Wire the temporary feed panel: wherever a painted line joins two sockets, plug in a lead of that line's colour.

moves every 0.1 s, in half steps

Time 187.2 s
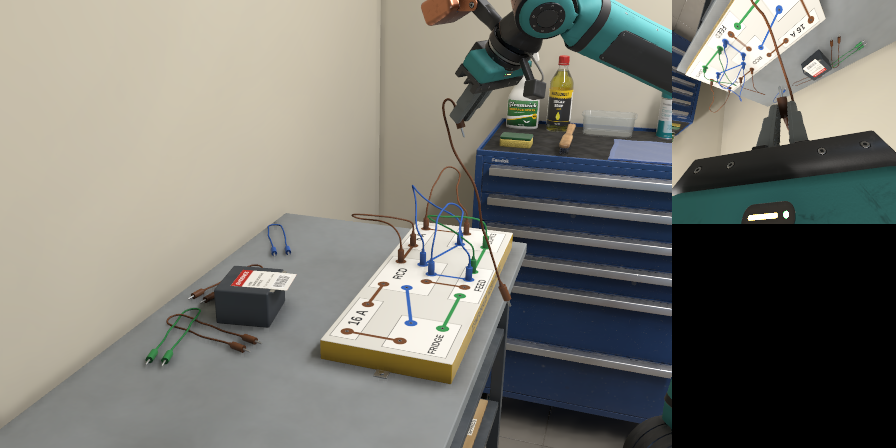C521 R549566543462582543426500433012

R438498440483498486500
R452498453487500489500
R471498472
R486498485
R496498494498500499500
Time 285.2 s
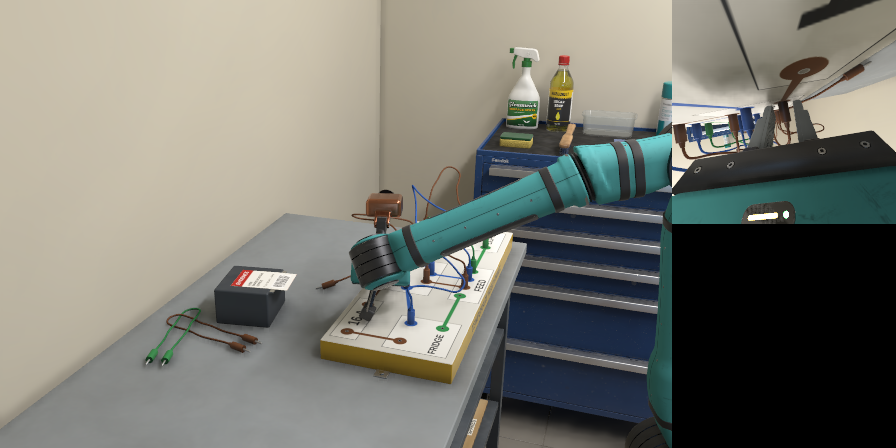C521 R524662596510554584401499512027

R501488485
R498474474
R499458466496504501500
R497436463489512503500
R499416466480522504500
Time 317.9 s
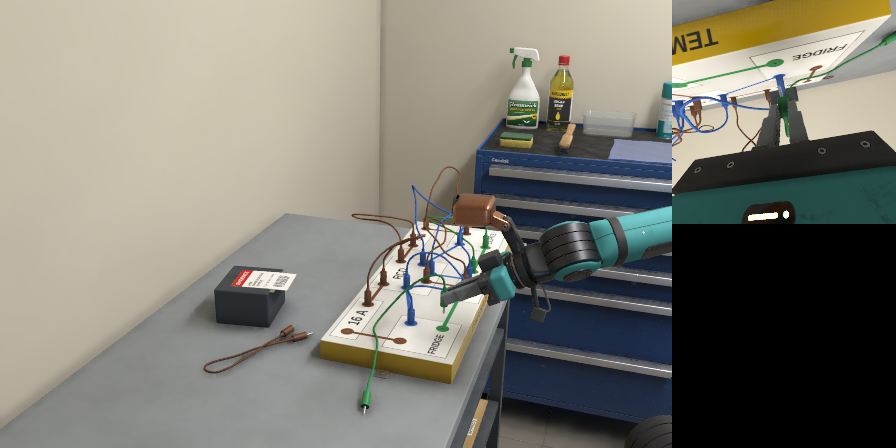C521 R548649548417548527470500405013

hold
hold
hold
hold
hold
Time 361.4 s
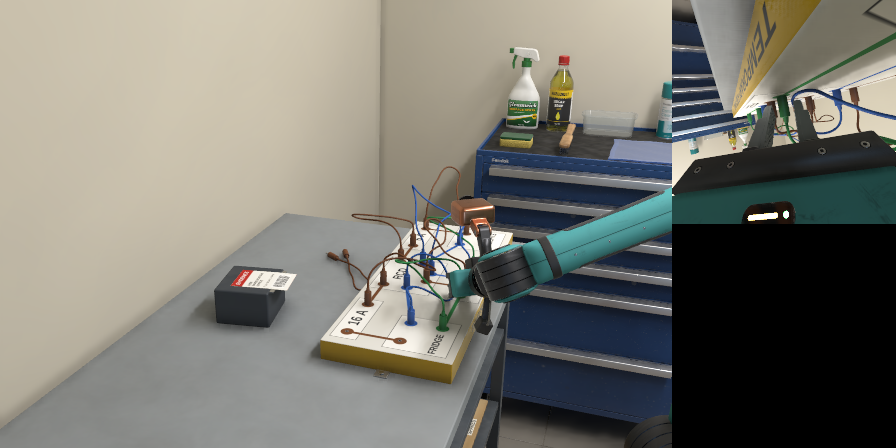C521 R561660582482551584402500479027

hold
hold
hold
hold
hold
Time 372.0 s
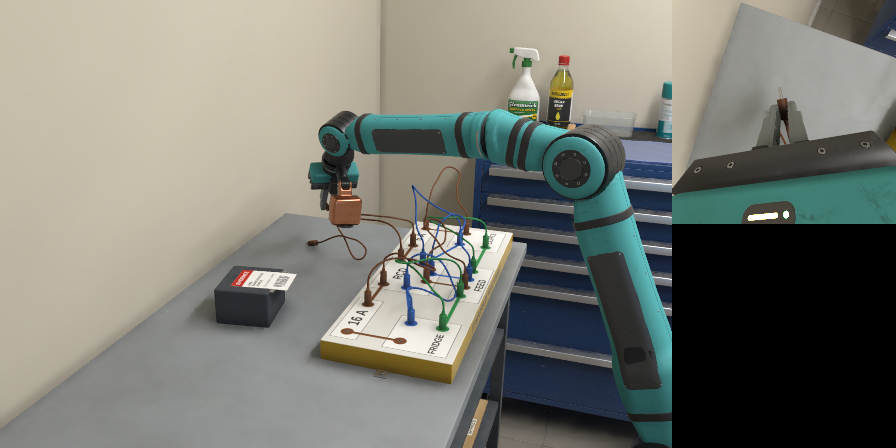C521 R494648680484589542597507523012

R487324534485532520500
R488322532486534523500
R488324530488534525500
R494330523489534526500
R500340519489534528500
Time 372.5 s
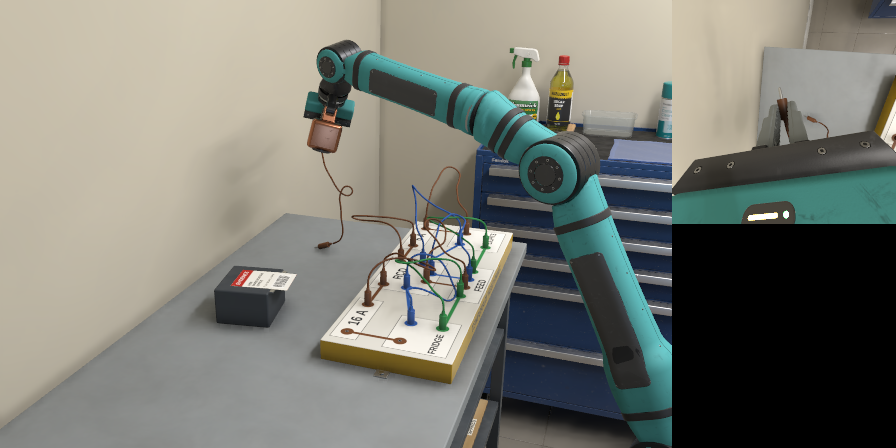C521 R491614686479591536597523499012

R510358509491534529500
R514378502493534529500
R518396495493532527500
R520410492493532527500
R516422476494532525500
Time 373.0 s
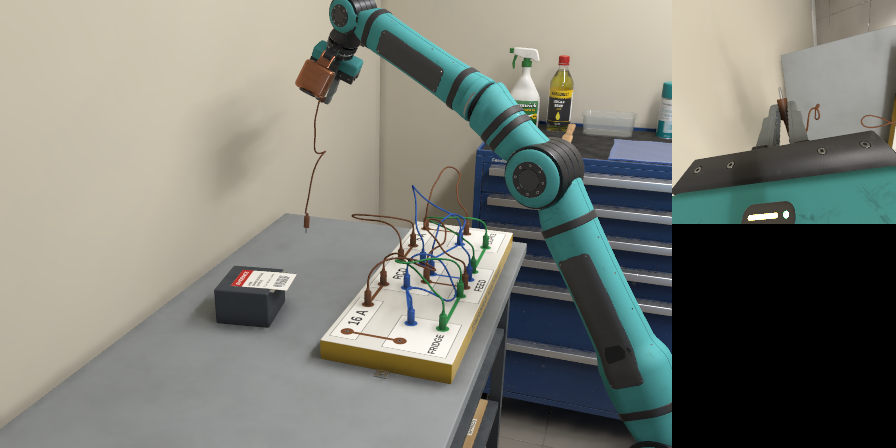C521 R493585687469588536586542471012

R509430453493530523500
R501444414491530516500
R492462382486528512500
R487484353482528509500
R486496338479526508500
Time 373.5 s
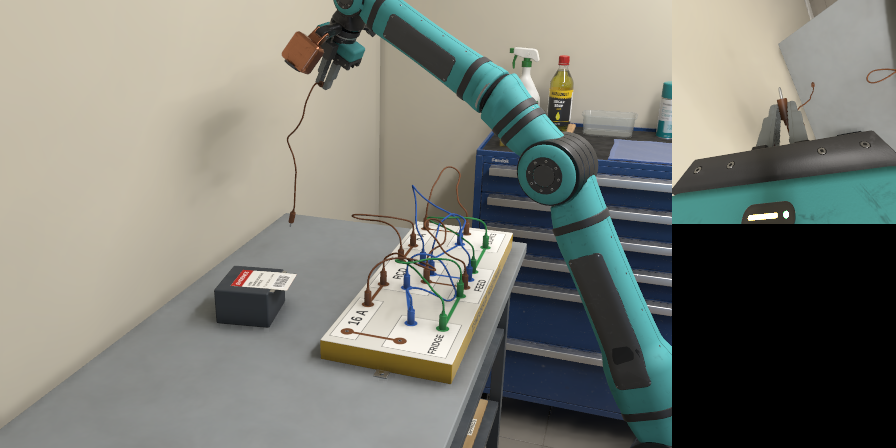C521 R492575669467587536571548449012

R484488329475526506500
R481470326473526506500
R480440323473526506500
R481420321474526508500
R481420319473526510500
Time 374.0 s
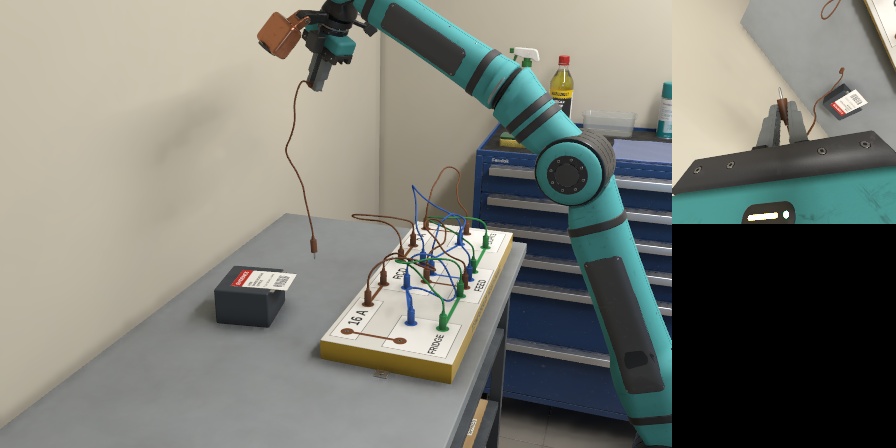C521 R488567632469591526557540428012

R481438319475528513500
R479466319475528513500
R478486316476528515500
R477498314477528518500
R475504313477528518500
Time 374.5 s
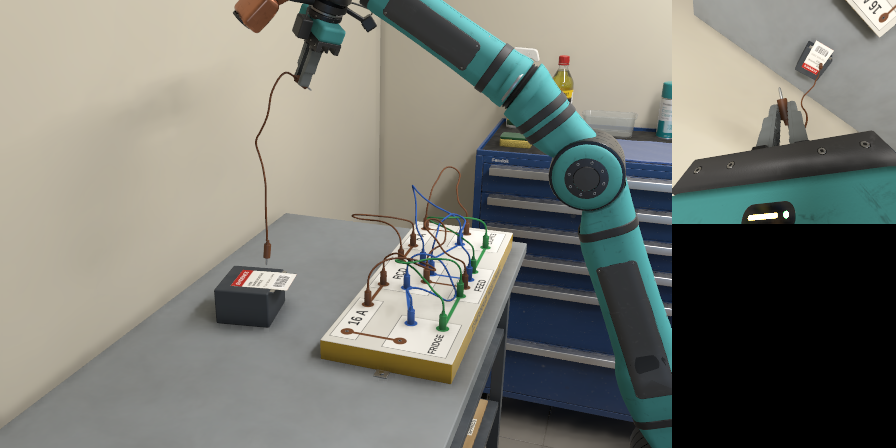C521 R484560593465592517536530412012

R473504312479528520500
R470508314481528521500
R470522314482528522500
R469540313484528524500
R466570314486530525500
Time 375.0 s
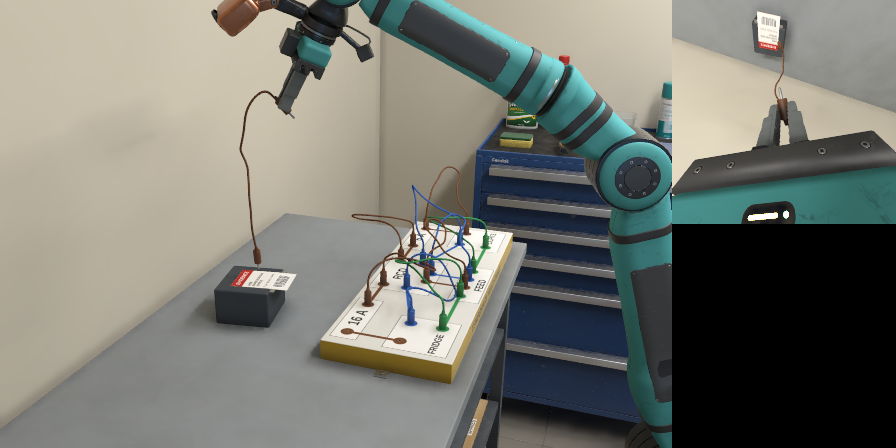C521 R477564553455588514511521403012

R464592314488530525500
R463600316489528526500
R466596321491528527500
R476590347493528527500
R492586384495530528500
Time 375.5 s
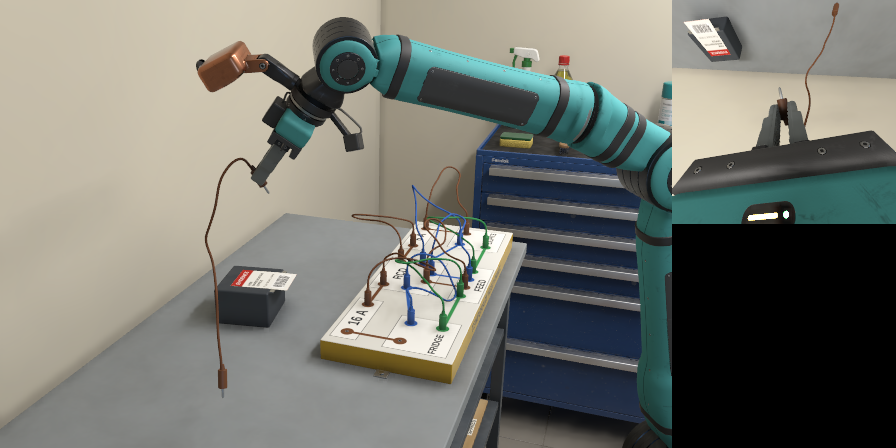C521 R470584515442579520485514402012

R516588444495530528500
R541590497497530528500
R560594543500530527500
R571594567502530526500
R573596581503530524500
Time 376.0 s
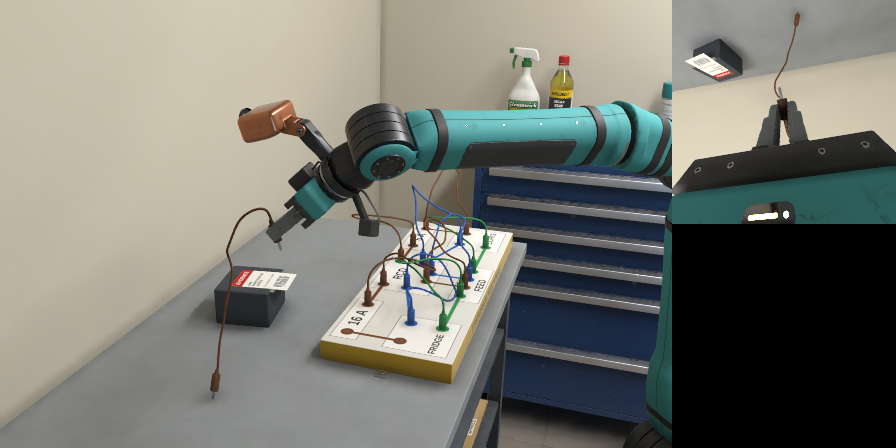C521 R477602512433568531464507407012

R573596585503530522500
R573596587506528521500
R573594587506526521500
R573594587506524519500
R573592587506520515500
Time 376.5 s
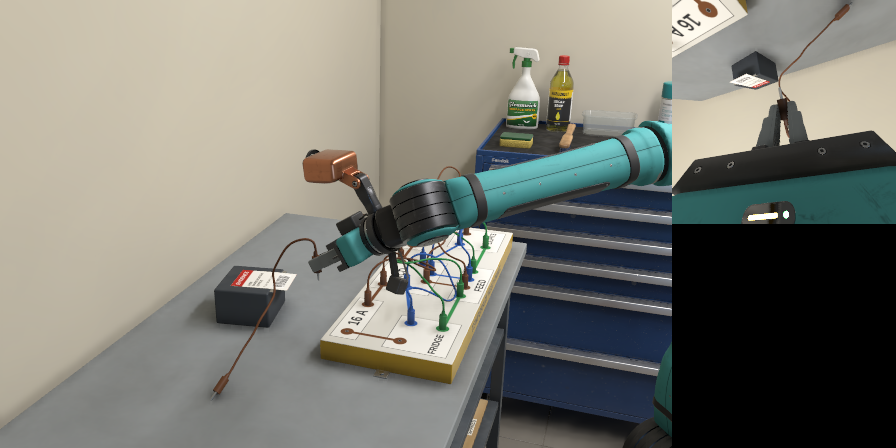C521 R493625532431553548443501418012

R568594581
R559590572501506503500
R542586552
R527574532
R512556514
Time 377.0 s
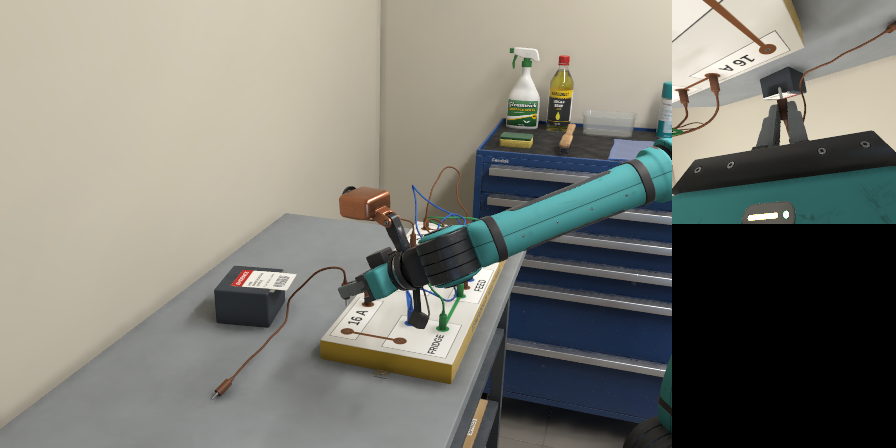C521 R504645546432550553439500421012

R506536506
R502518501
hold
hold
hold
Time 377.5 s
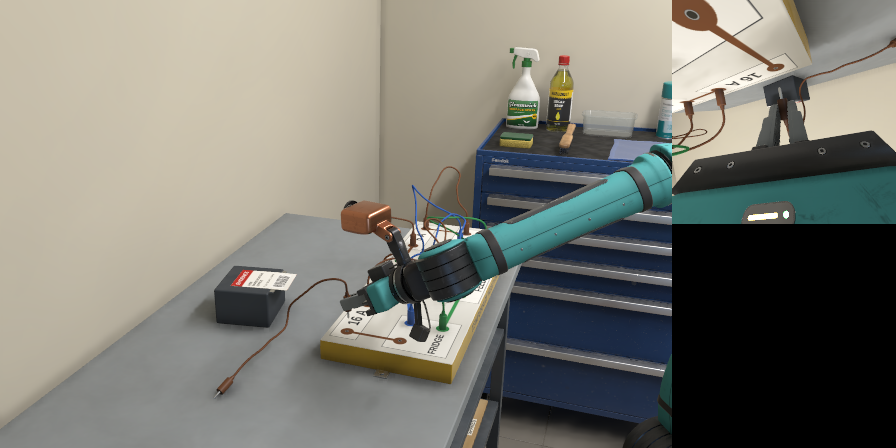C521 R505650546432550553439500421012

hold
hold
R502498501
R503498503
hold
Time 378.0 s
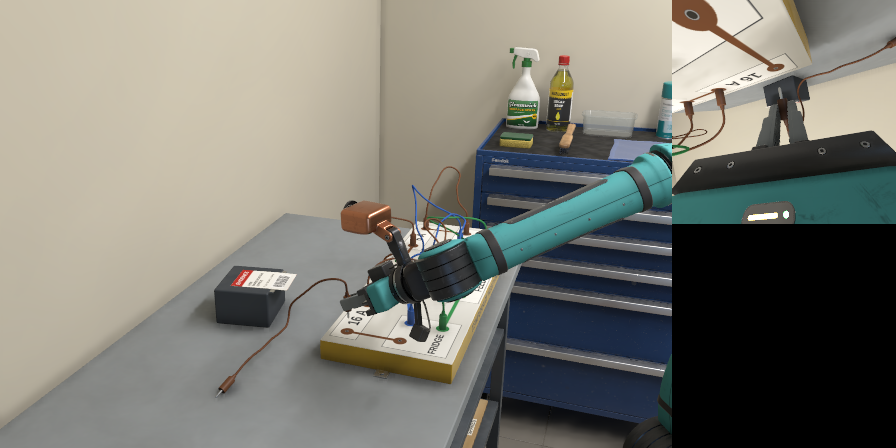C521 R505650547432550553439500421012

hold
R502498501
hold
hold
hold
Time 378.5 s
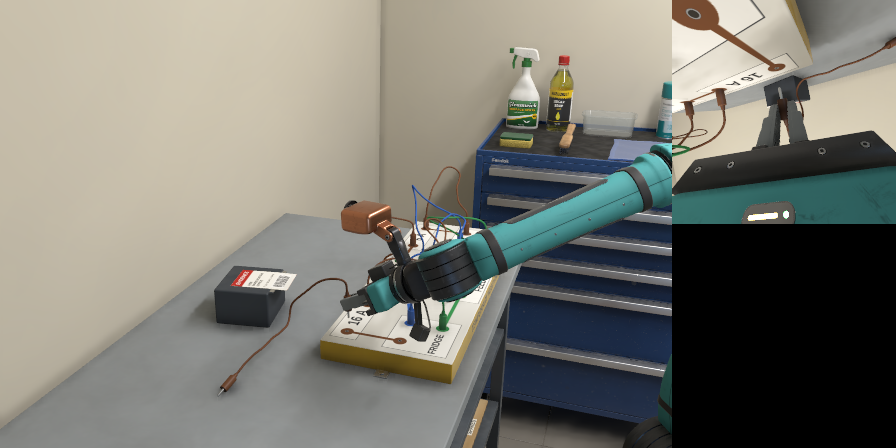C521 R505650547432550553439500421012

hold
hold
hold
hold
hold
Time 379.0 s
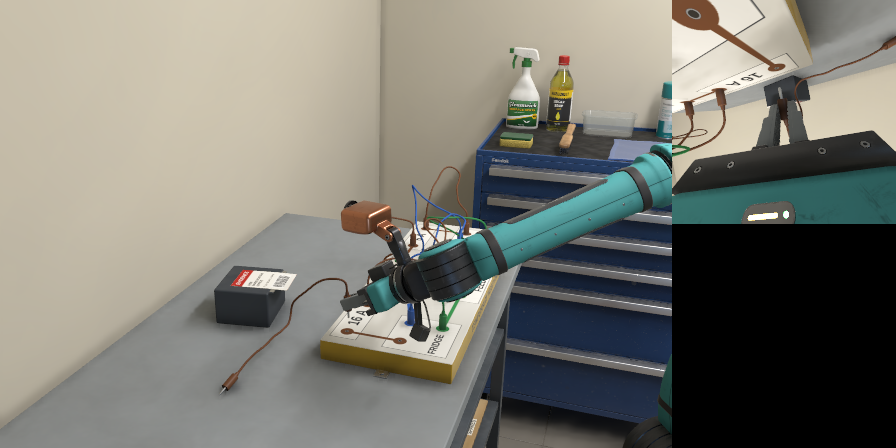C521 R505650547432550553439500421012

hold
hold
hold
hold
hold
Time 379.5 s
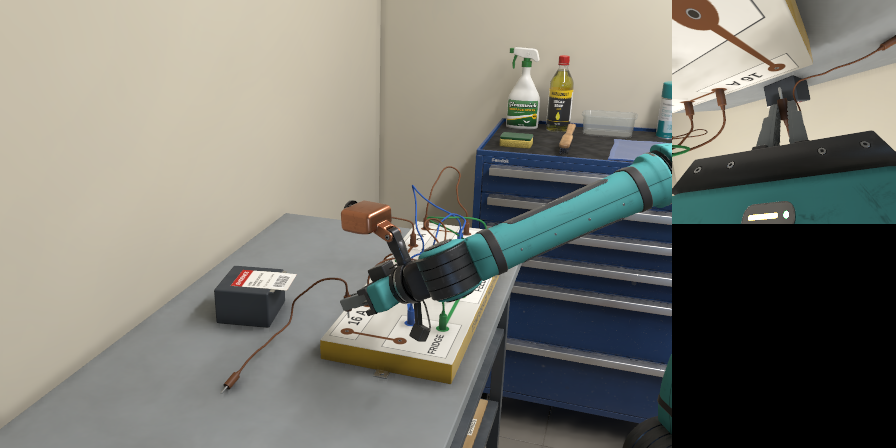C521 R505650547432550553439500421012

hold
hold
hold
hold
R500508500
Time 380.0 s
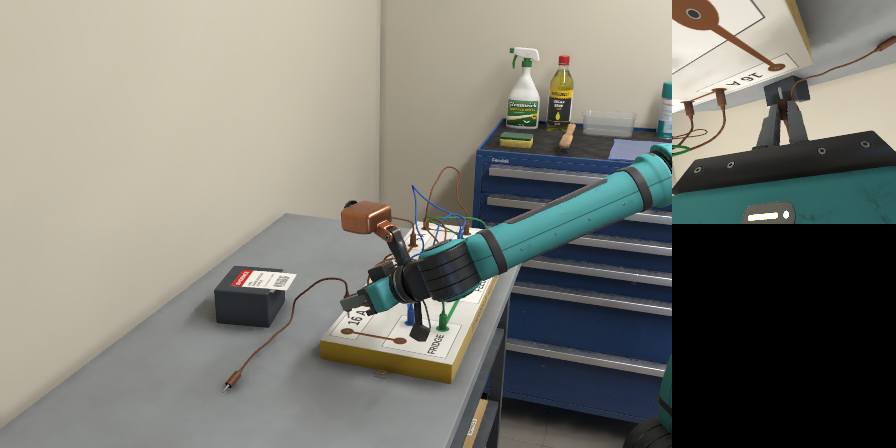C521 R505650547432550553439500421012

R498518499
R498528499
R501530498
R503526499
R503522499
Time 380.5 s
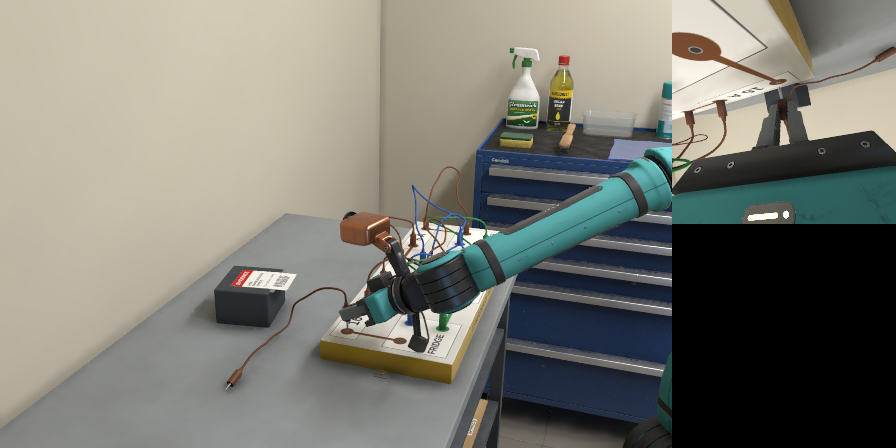C521 R504655547432550553439500421012

R502522501
R502522501
R502528501
R502528501
R500526500
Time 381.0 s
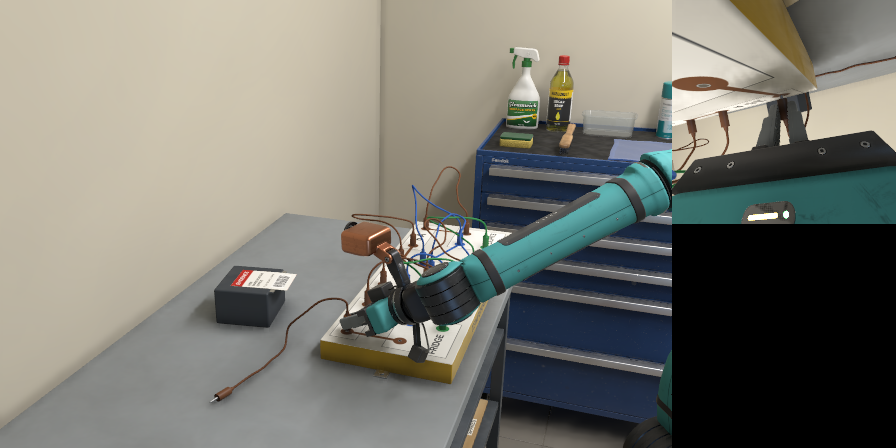C521 R504660547431549553439500421012

R500528500
hold
hold
hold
R502508501
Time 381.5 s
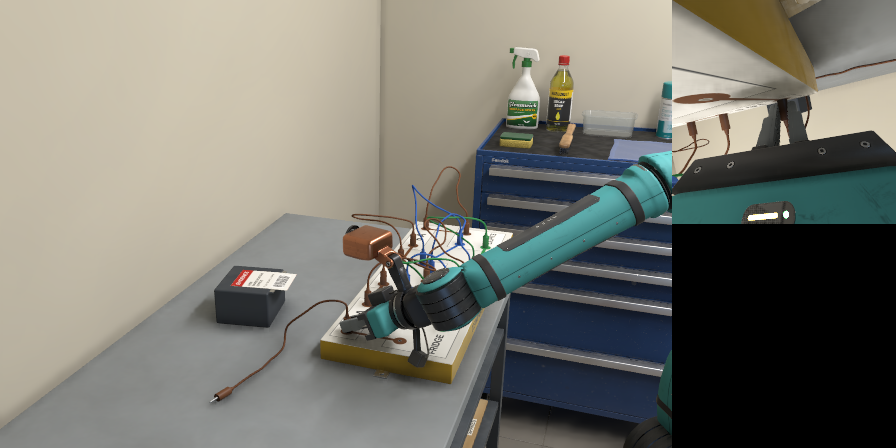C521 R504661547431548554439500421012

R502496501497500495515
R502494501
hold
R503494499498500499500
R503496499
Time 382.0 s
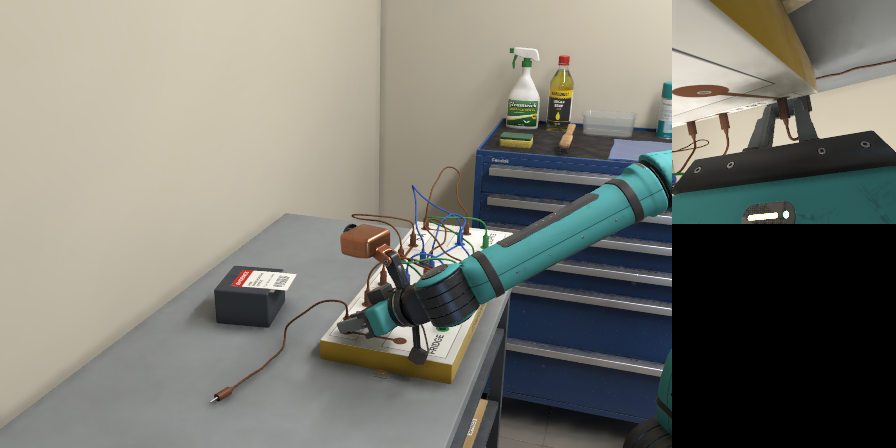C521 R504661547432550553439500421027

hold
hold
R507492498
R513486492
R520474483499502497500
R525462476495506496500
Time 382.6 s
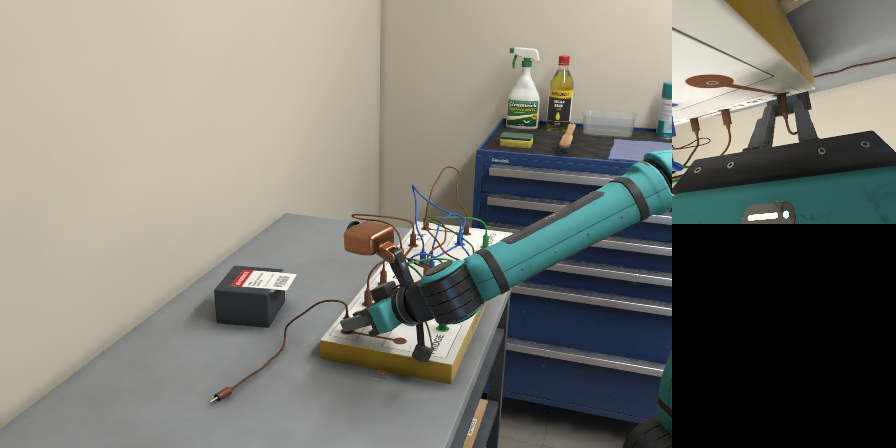C521 R506658545432551553438500421027

R518446472490516491500
R506436468483524482500
R487434470475534475500
R470436469466542470500
R454444466460548468500
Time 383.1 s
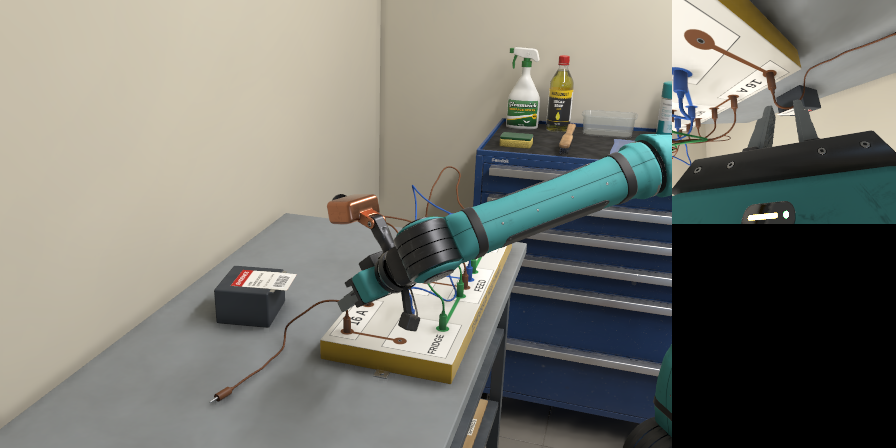C521 R505645539454569556422499437027

R445456463456552469500
R435472460452552472500
R427484459451552478500
R423492458449552481500
R421496457448552485500
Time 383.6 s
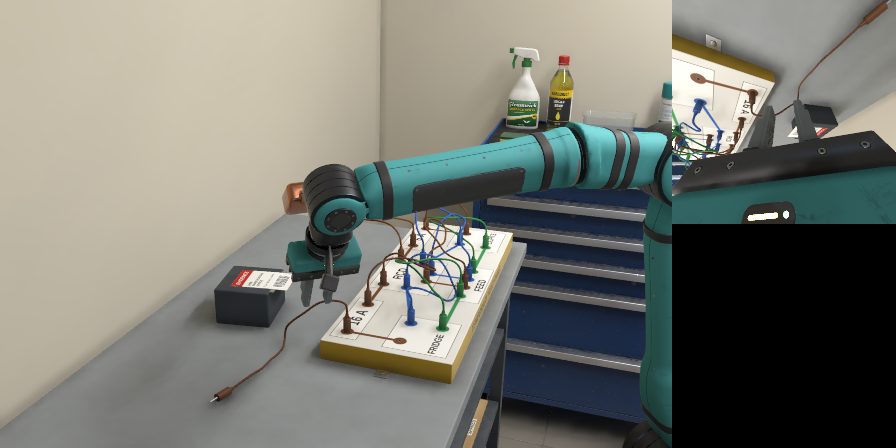C521 R490641529488592537404499472027

R421496457447552489500
R421498457447552493500
R423504460446552497500
R423512460445552501500
R426522461445552507500
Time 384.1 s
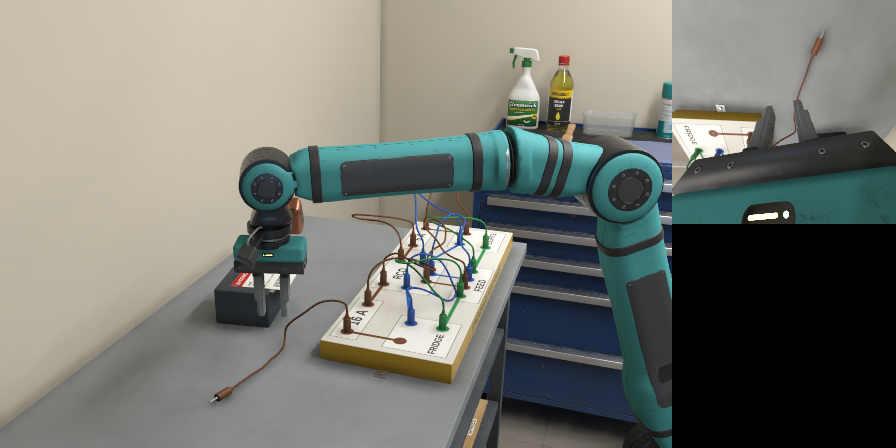C521 R472642520500600500401500512027

R428530462446552512500
R430538462448550517500
R431540465450550519500
R438546469456546519500
R447548474464540520500
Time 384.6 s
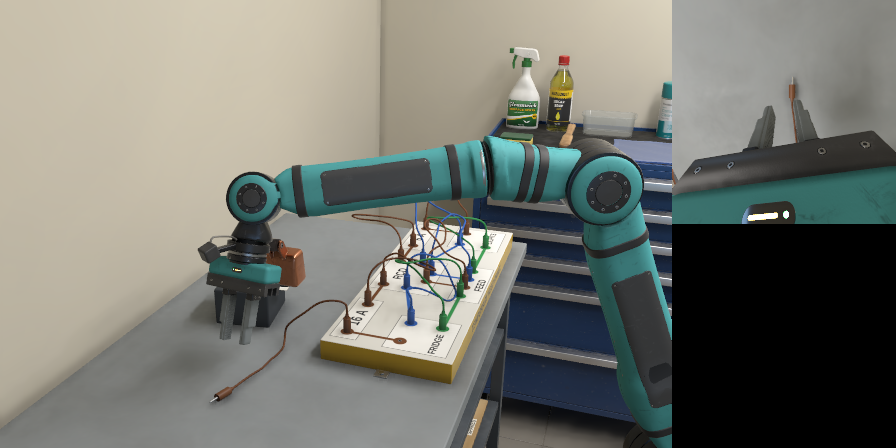C521 R457651512482592466412500547027

R463550484476528515500
R478546489486518512500
R491538495
R499528497497504503500
hold
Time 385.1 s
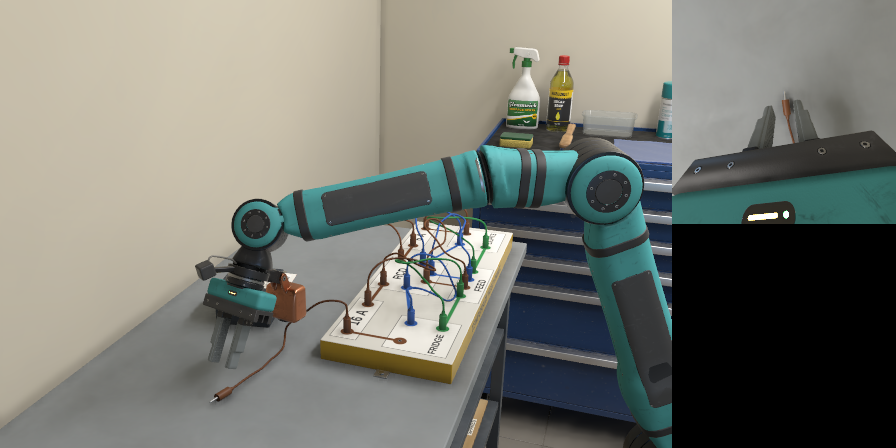C521 R453659510473588460417500556027

R502506501
hold
hold
R503508499
R503522499
R503540499
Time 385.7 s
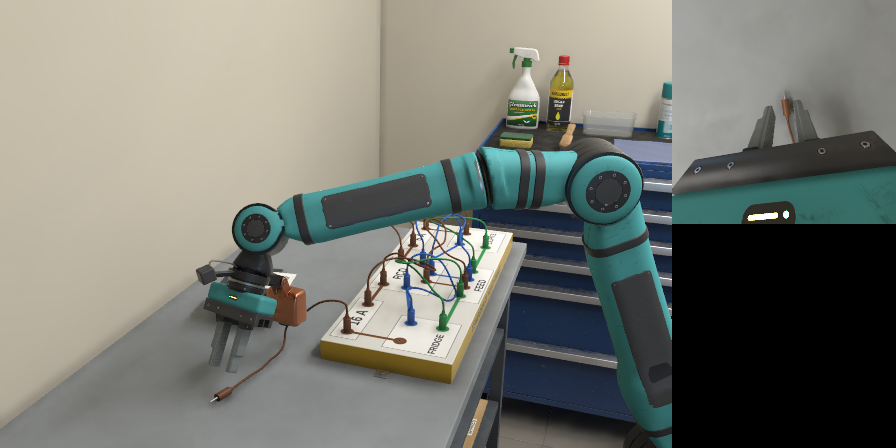C521 R453662510473588460417500556027

R503550499
R504550499
R504540499
R504526501
R502516501
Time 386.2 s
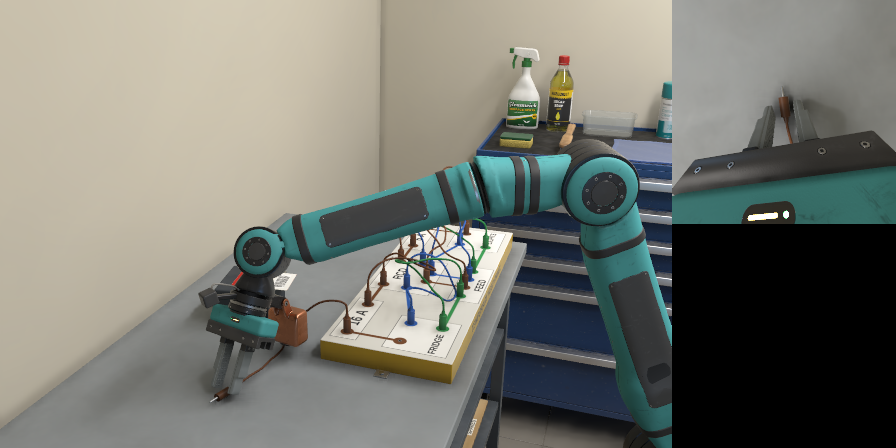C521 R454672510473588460417500556027

hold
hold
hold
R503498499500500500473
hold
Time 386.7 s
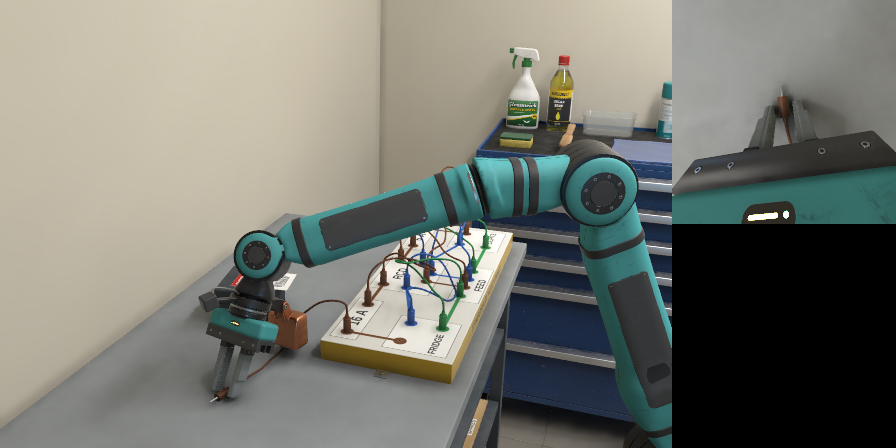C521 R453673510473588460417500556026

hold
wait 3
R504490501
R508480502
R517456506506498496500
R529434509513496492500
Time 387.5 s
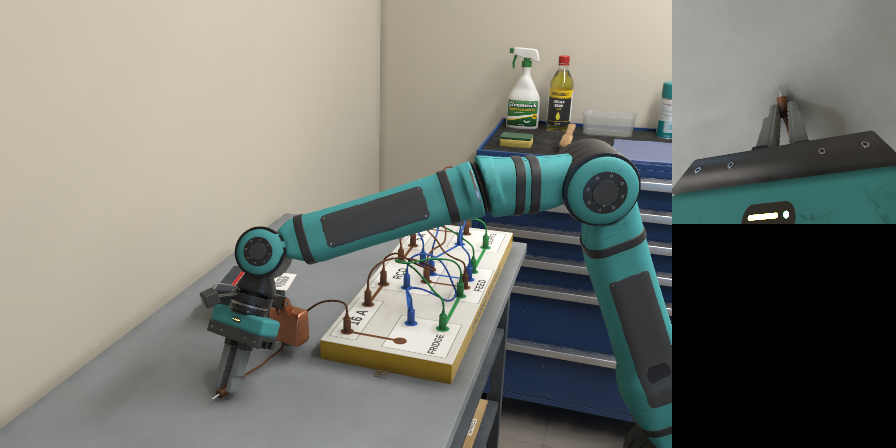C521 R454671510473588460417500556012

R544406514526490483500
R557388519537486476500
R567370522547484471500
R574364524555482467500
R582368527559482469500
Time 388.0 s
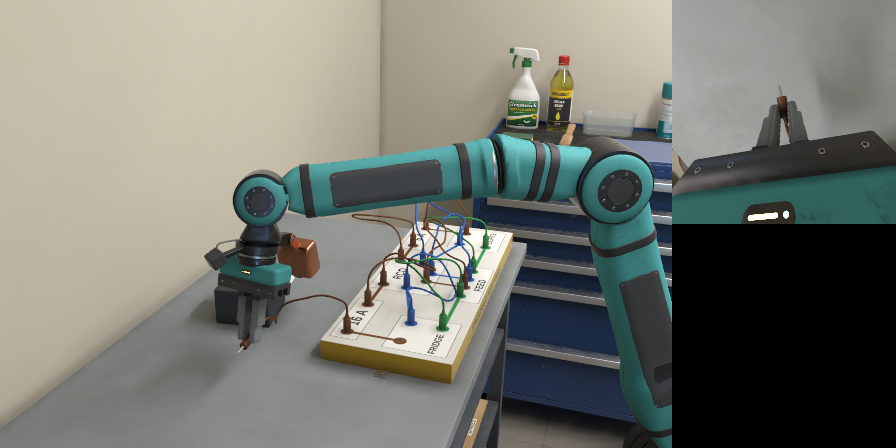C521 R466647514491598485412499548012

R591380532561480467500
R605402539562480470500
R620426544564480471500
R638452549565480475500
R649472553567480476500
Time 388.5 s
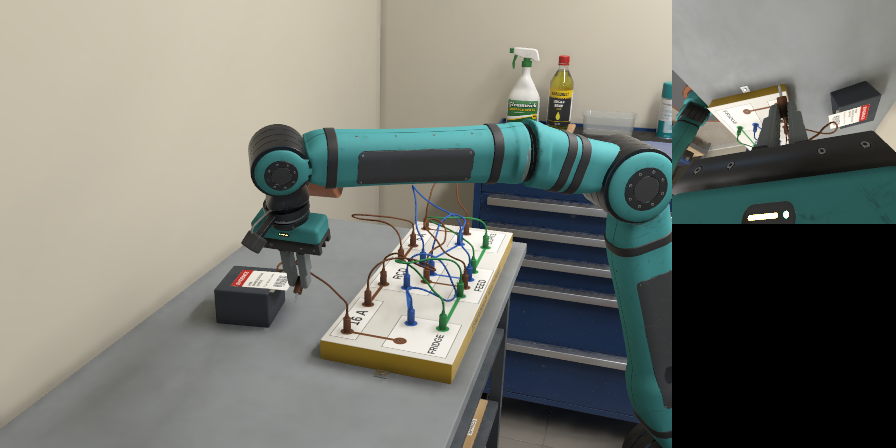C521 R485628522509596526407499536012

R653490554566480477500
R646506554566482479500
R635532550565482481500
R619556543564482485500
R594578533555484486500
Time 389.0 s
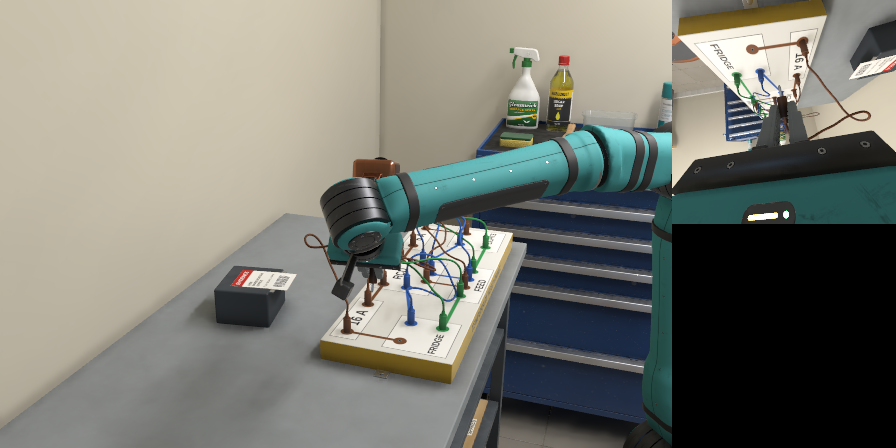C521 R518631534514567573402499520012

R570588525544486489500
R543582516528492492500
R525568508516496497500
R511546504
R506528502
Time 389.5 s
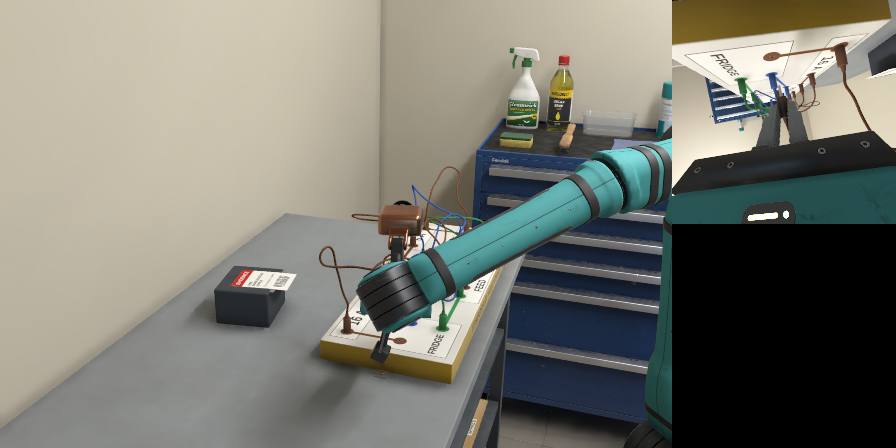C521 R528647537512548587401500514012

R504514501
hold
hold
hold
hold
R501506503
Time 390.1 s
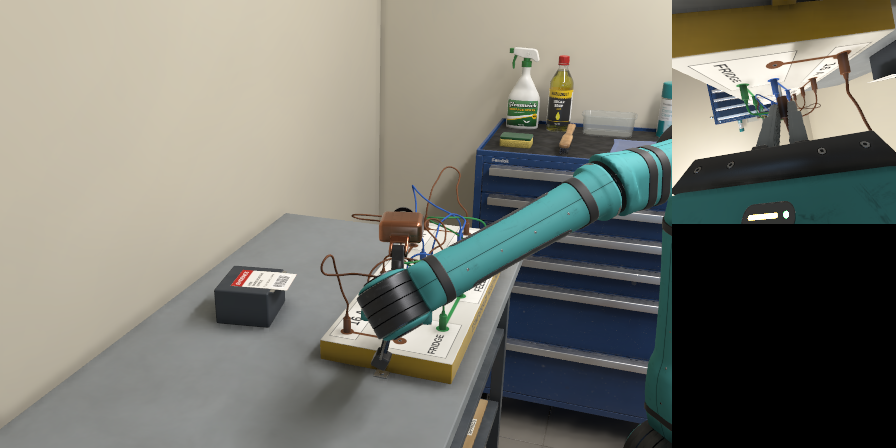C521 R528649537512548587401500514012

R501518503
R501528503
R503532503
R503530503
R503526503
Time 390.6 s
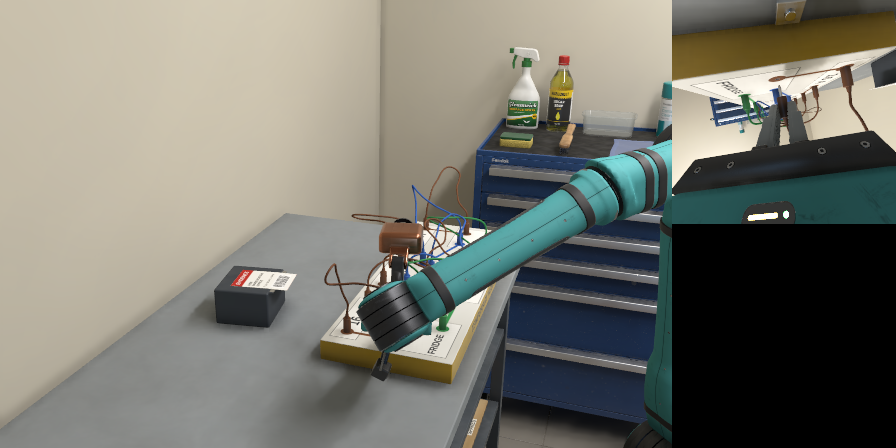C521 R528655538512548587401500514012

R502522501
R502522501
R502524501
R500528500
R500528500
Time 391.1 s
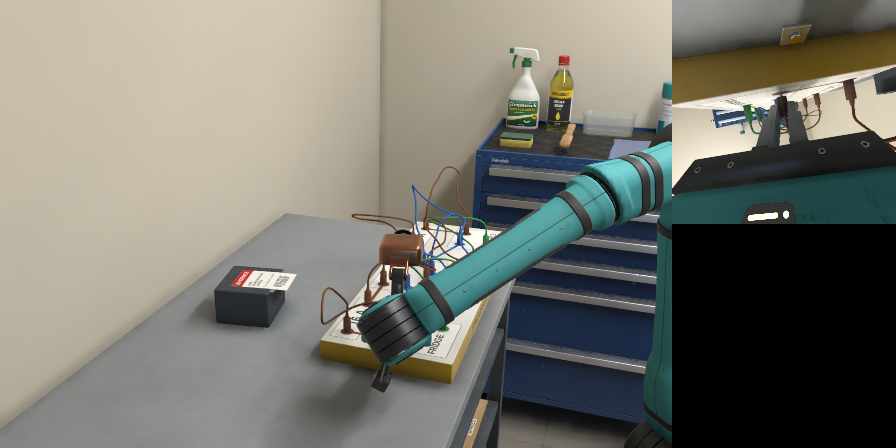C521 R528659538512547587401500514012

R500528500
hold
hold
hold
R501518503
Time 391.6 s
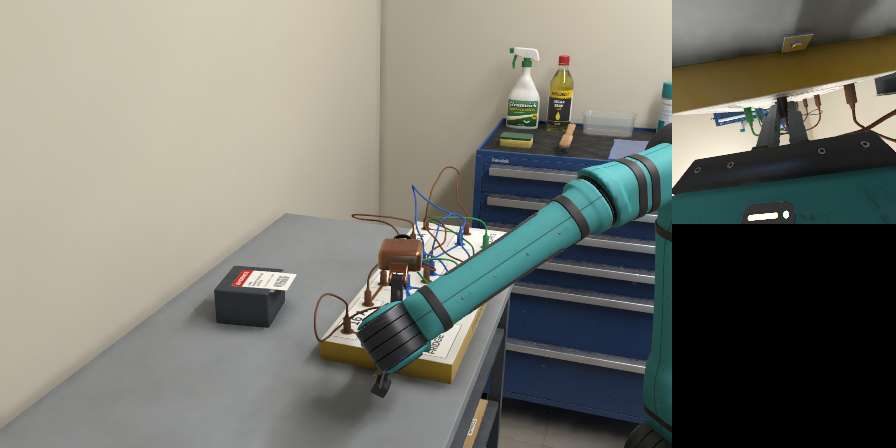C521 R528660538513546588401500514012

hold
R501516503
R501506503
R501496503493498502515
R501494503
hold
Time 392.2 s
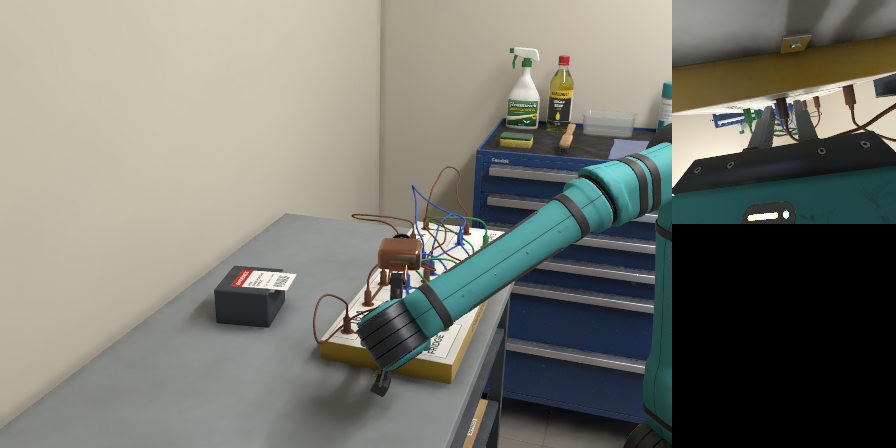C521 R528661538512547587401500514027

R504492501497500501500
hold
hold
hold
R502492494
R500488487
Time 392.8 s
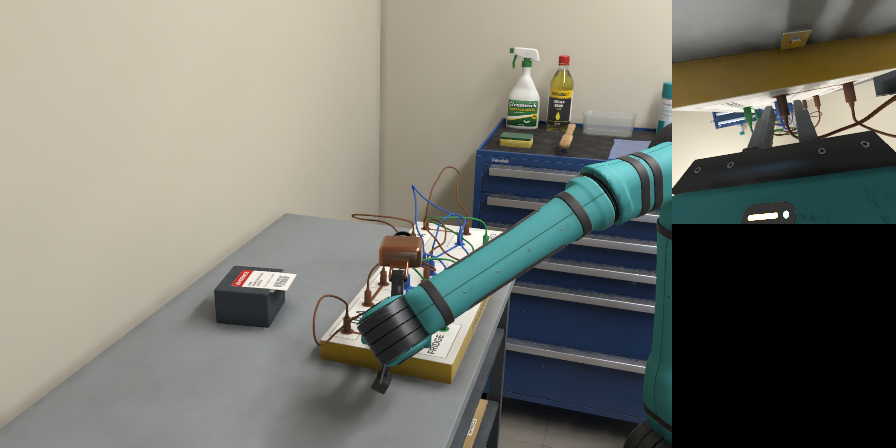C521 R528659537512548587401500514027

R499476477
R498466468496500501500
R500450462487500502500
R505434459475500505500
R512420464460500506500
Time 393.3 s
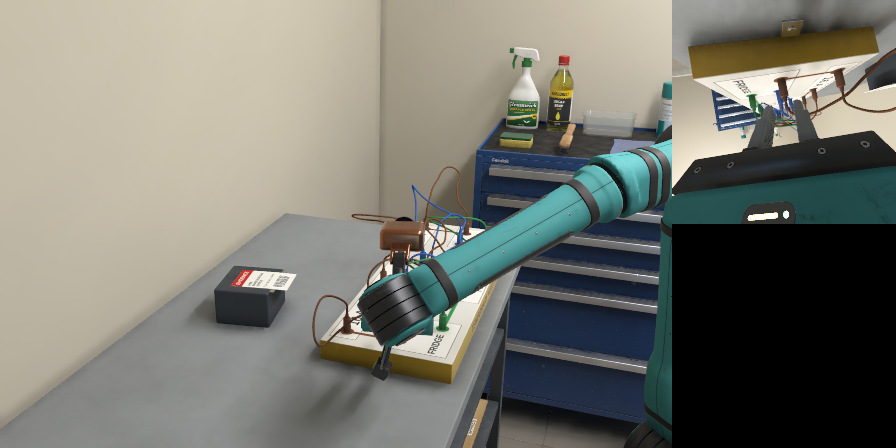C521 R528650530511556582401500514027

R516412470449500509505
R522408471440500510500
R527410469436500509514
R534414461436498511500
R538418456436500511511
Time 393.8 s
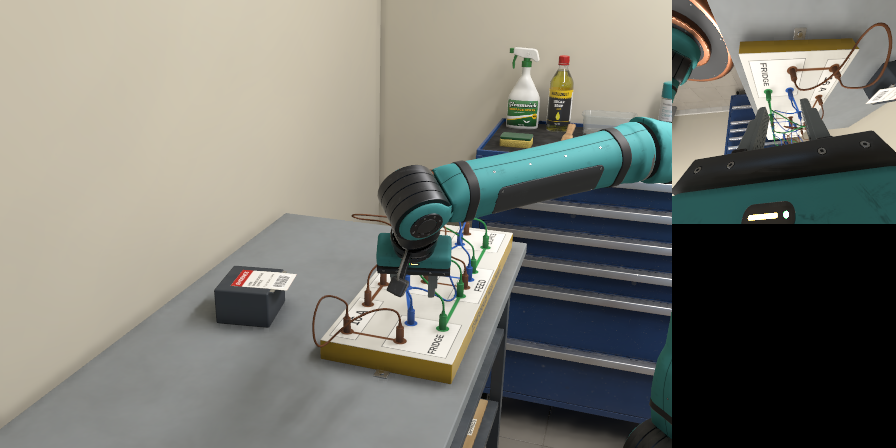C521 R533632522507587549401500514055

R540428454440500510500
R537438457447500508504
R530454468460500506500
R520468477473500504500
R512484489485500501500
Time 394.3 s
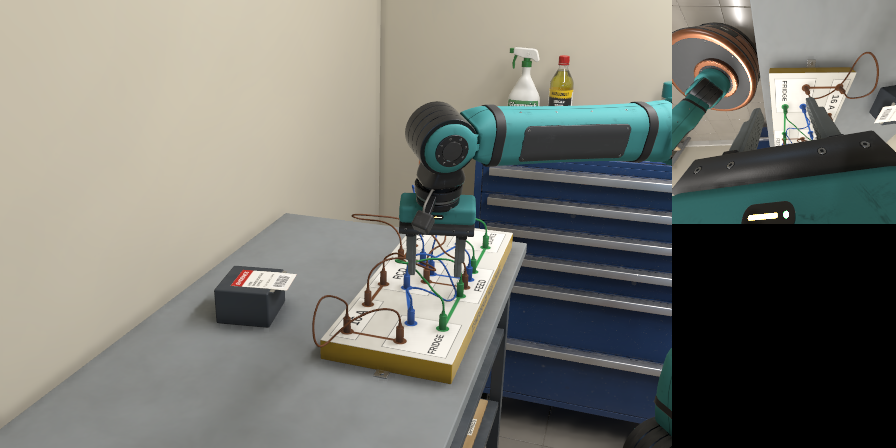C521 R539621515502598519401500514060

hold
hold
hold
hold
hold
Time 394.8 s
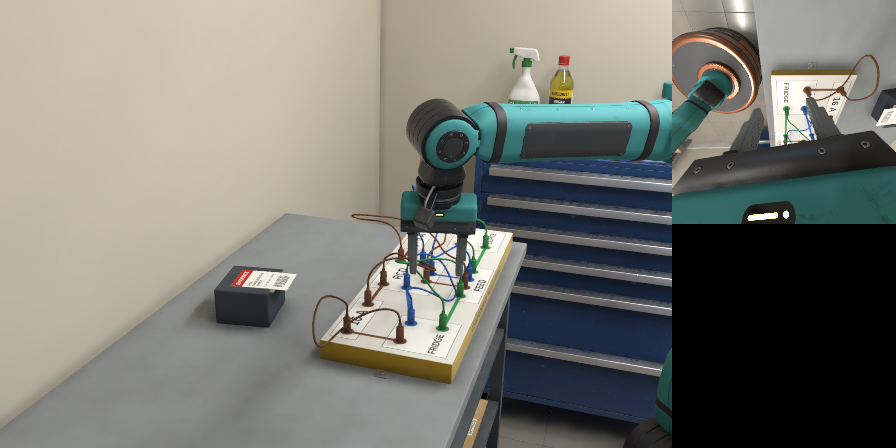C521 R539621514502599517401500514060

hold
R504498501
hold
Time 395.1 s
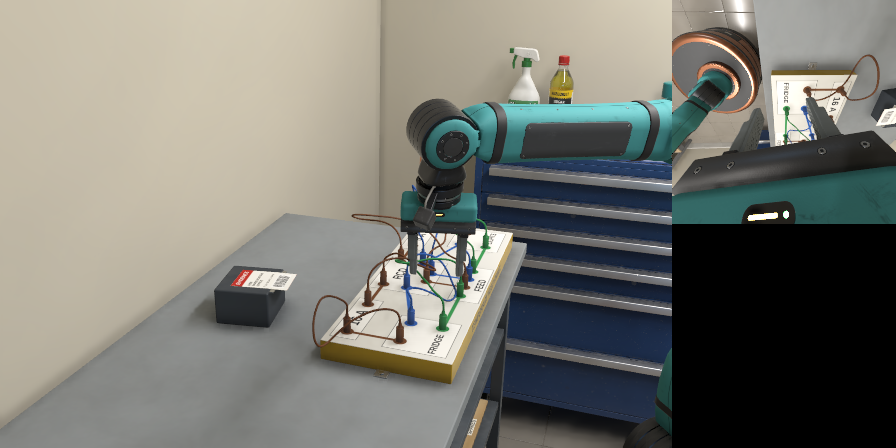C521 R540621514502599517401500514060

hold
hold
hold
hold
hold
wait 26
done
